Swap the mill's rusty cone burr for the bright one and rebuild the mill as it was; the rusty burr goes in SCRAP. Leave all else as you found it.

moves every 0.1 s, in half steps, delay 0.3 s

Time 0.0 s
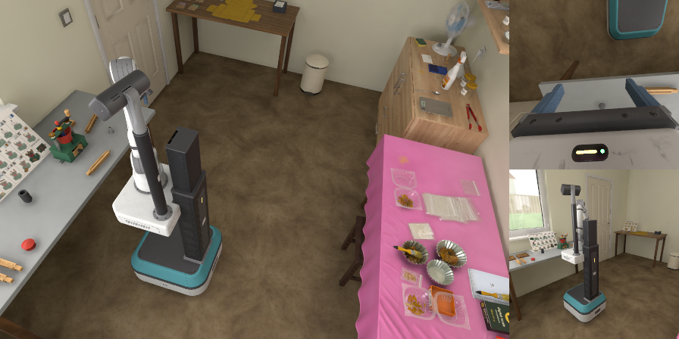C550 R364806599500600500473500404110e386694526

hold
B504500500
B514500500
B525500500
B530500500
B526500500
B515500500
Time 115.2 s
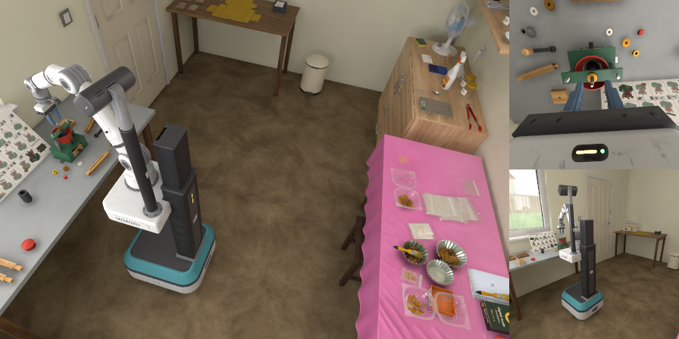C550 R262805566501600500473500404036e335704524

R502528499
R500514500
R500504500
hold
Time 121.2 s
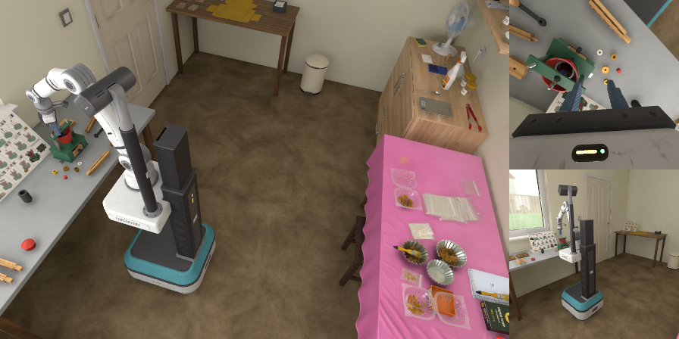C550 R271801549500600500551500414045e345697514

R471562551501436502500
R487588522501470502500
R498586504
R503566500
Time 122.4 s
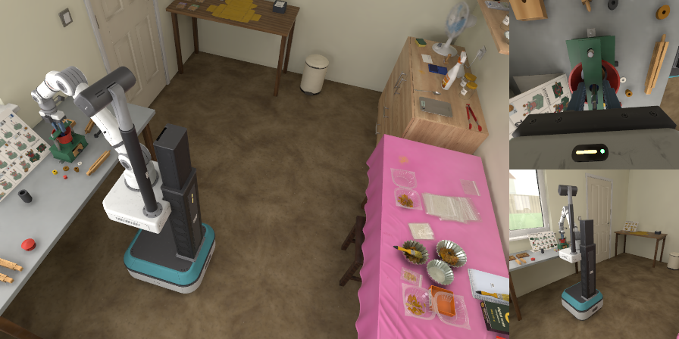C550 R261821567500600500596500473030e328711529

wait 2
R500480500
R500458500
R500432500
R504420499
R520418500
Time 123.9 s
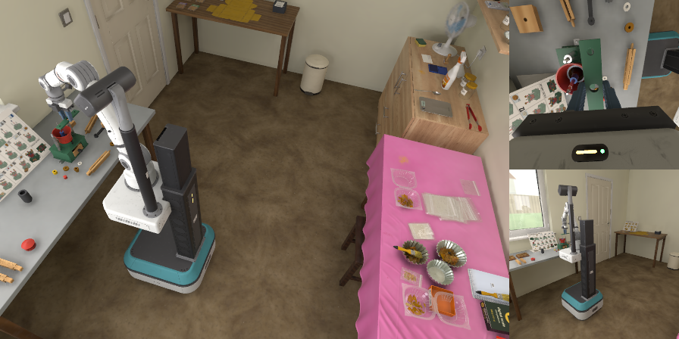C550 R279804569500600500596500473030e346699523

R534600502
R524602502
R518604501
R513604500
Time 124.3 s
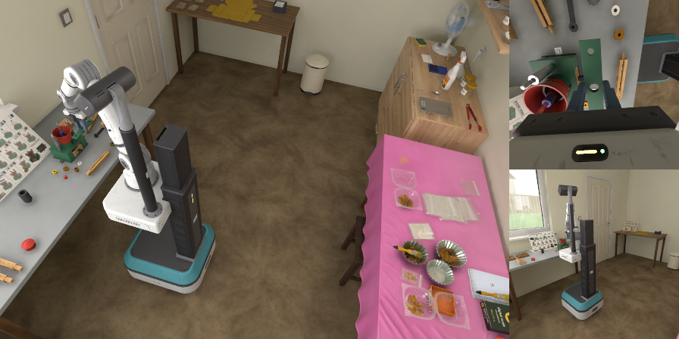C550 R291822570500600500596500473030e345701527

R508602501
R503588500
R500572500
R500548500
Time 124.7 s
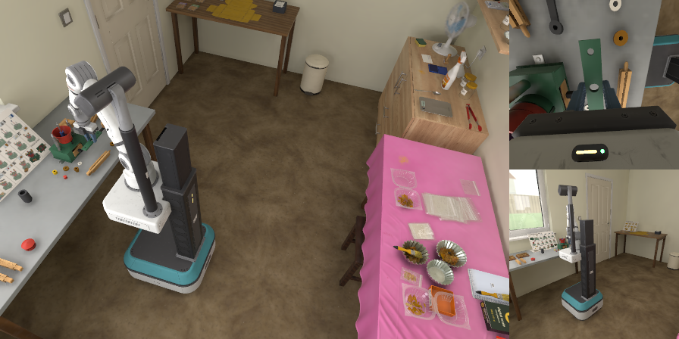C550 R295844570500600500596500473030e336709537

R502528499
R502510499
hold
hold
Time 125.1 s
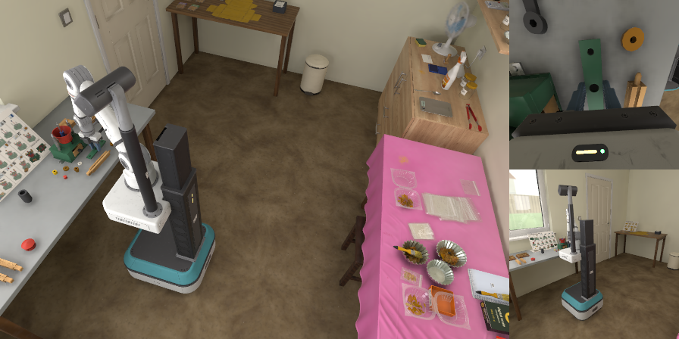C550 R295860570500600500596500473030e328719543

R498500501500500500515
hold
hold
hold
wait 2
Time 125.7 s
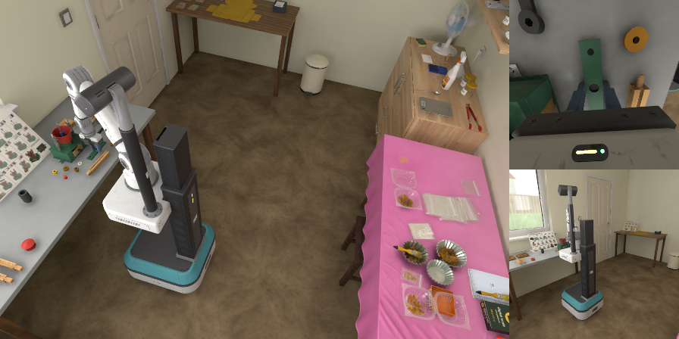C550 R295862570500600500596500473030e327720544

hold
hold
hold
hold
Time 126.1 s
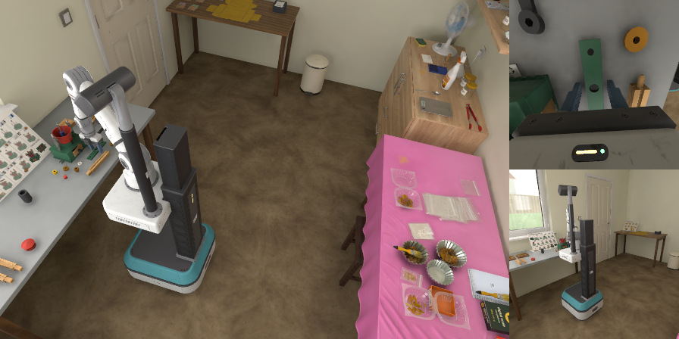C550 R295862570500600500596500473045e327720544

R502476499500500500486
R500450500
R497418500500504500500
R494400499500508500500
R492390499500512500500
R486388498500518500500
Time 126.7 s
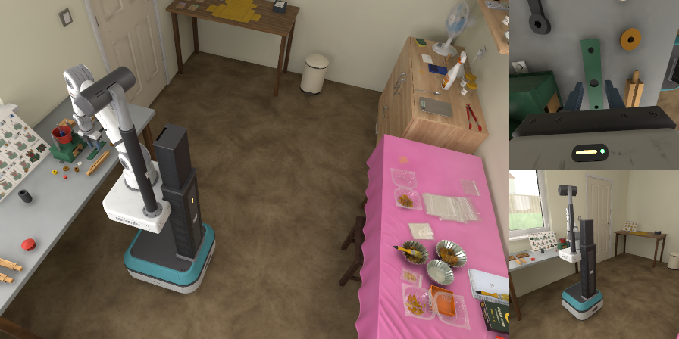C550 R295855570500600500596500473034e330716542

R479388498500528500500
R470390497500538500500
R460394497500550500500
R450400497499562498500
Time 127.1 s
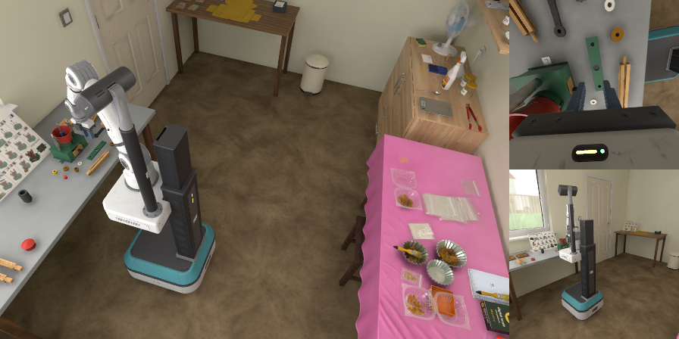C550 R293832570500600500593500462031e340705532

R439410495499578498500
R428422494500592500500
R421442494500602500500
R419468495500606500500
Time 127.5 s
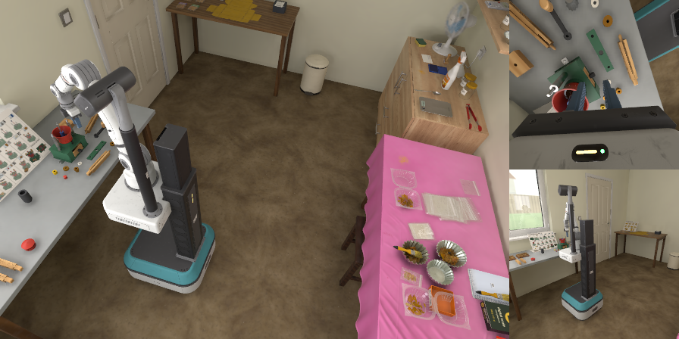C550 R284809569500600500571500429031e346699524

R424508494500600500500
R434542494500586500500
R460578497500552500500
R484598499501520502500
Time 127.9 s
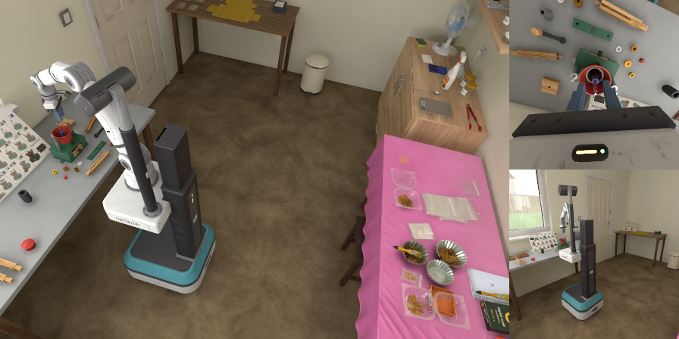C550 R268799568500600500505500400031e341701523

R500594500
R503572500
R503548500
R500528500500500500469
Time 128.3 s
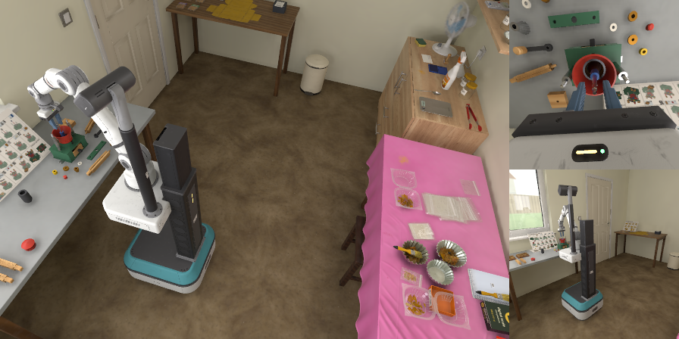C550 R260816567500600500473501404031e330708527

R500512500
R500504500
hold
hold
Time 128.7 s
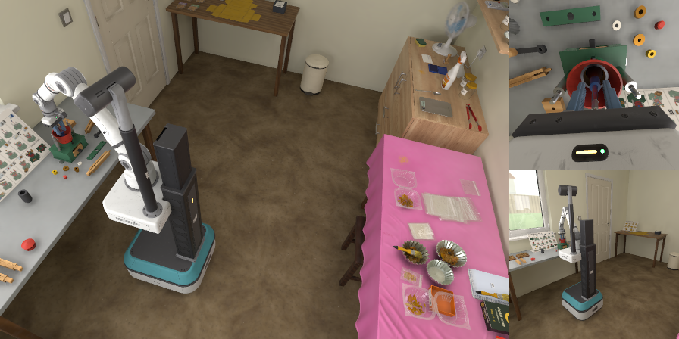C550 R260825567500600500473501404030e326712529

hold
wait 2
R500480500
R500456500
R502432499
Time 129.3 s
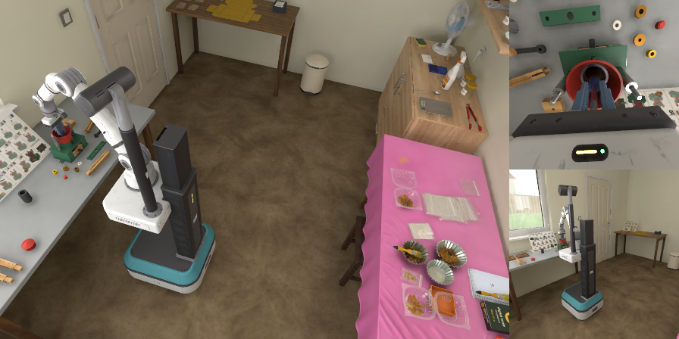C550 R261826567500600500473501404018e326712530

R502420499
R500414500
R499414498
R488420484
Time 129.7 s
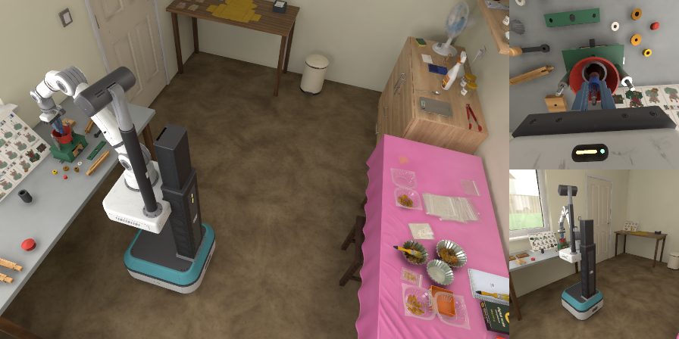C550 R261818567500600501473501404018e329709528

R474432465
R456468443
R445510429
R445548429
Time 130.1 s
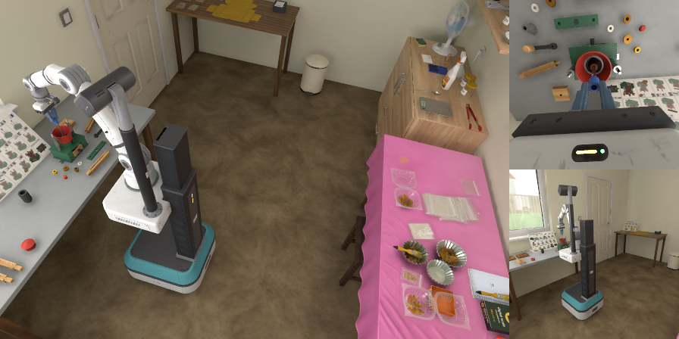C550 R260800566500600500473500404018e335705524

R451566437
R460582450
R466592458
R473598467
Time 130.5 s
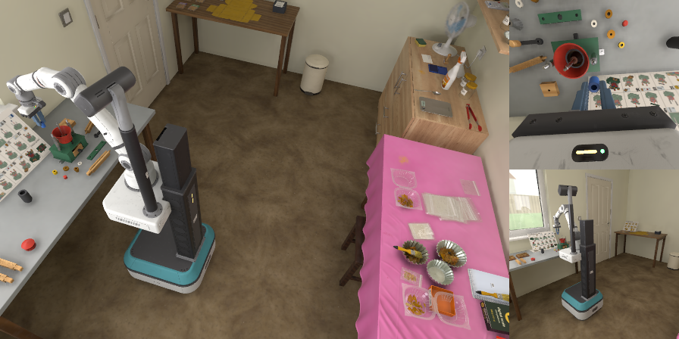C550 R250800552501600501473501404018e329707519

R481600474
R489602481
R490604487
R493606490
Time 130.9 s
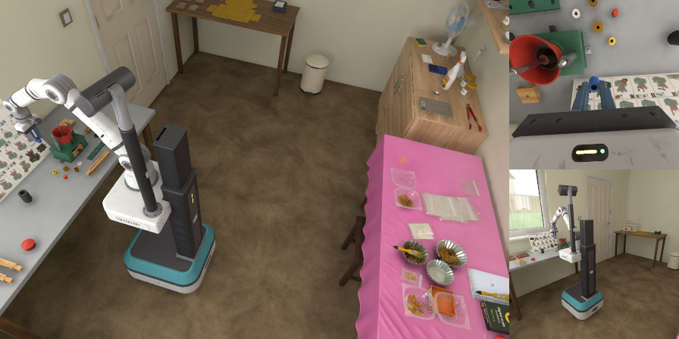C550 R242818543501600501473501404018e319714518

R496602495
R499586498
R500566500
R500544500
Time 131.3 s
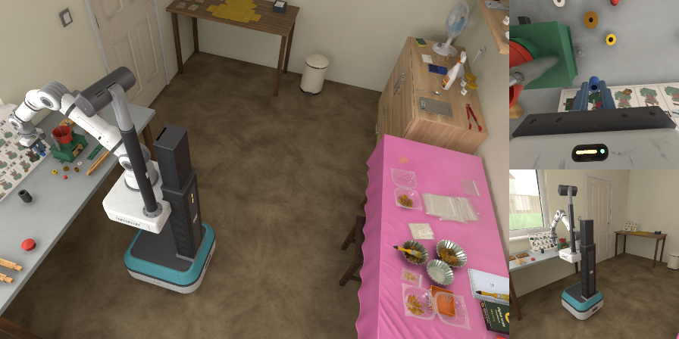C550 R240841539501600500473500404018e309724519

R500526500
R500510500
hold
hold
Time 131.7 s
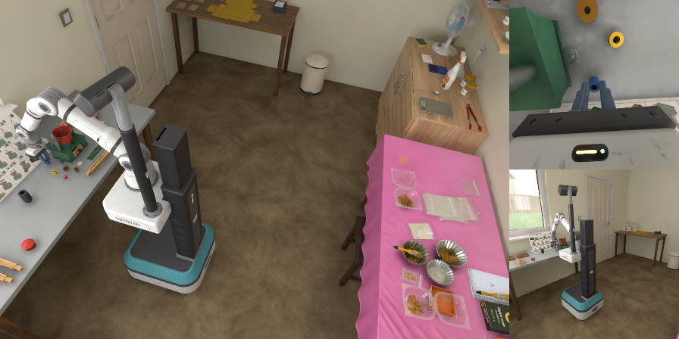C550 R240856539500600500473500404018e304732521

R500500500500500500513
hold
hold
hold
hold
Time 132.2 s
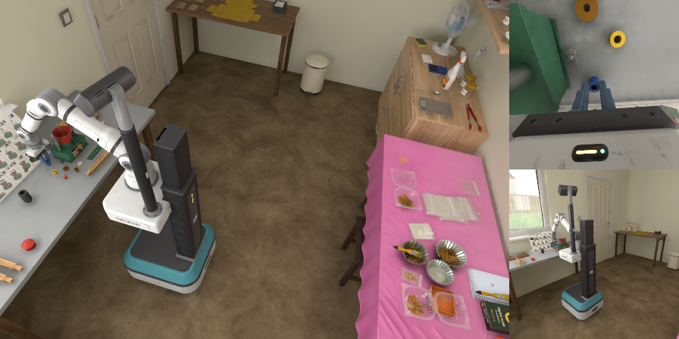C550 R240857539500600500473500404018e303733521

hold
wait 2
R502478499
R503452500
R502420503
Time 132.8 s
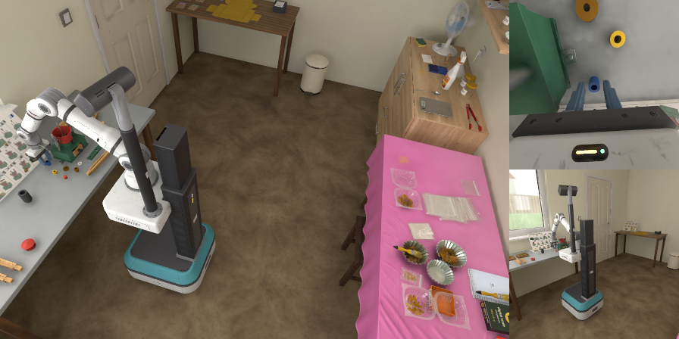C550 R240857539500600500473500404031e303733521

R504402505499500498500
R506390508499500496500
R511390512498500494500
R514390519497500492500
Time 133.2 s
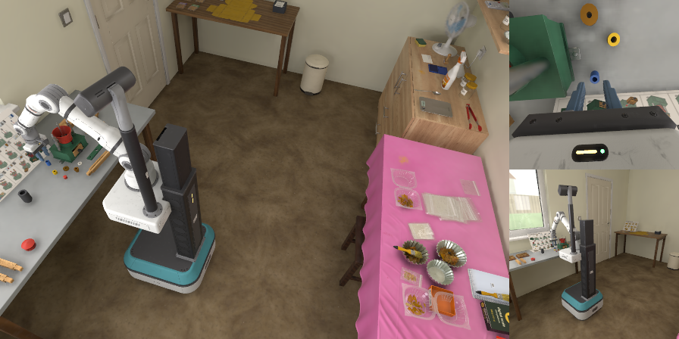C550 R240845540500600500473500404031e307728520

R519394526497500490500
R528398534496500485500
R534404542494500482500
R543416555493500478500
